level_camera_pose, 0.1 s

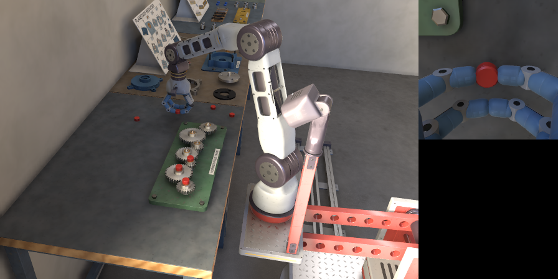R -97 796 1401, 0 100 0, -99 0 14, 16, tips 18 -17 130, 18 15 130, -18 6 129, -18 -6 129. Base. Camera 826, 2 55 83, 100 -3 0
R476699600500600500401500514016t500500500i500500500m500500500r500500500 B500500500

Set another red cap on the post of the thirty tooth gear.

R477693590500600500400500504001t500510495i500484492m500489493r500513493
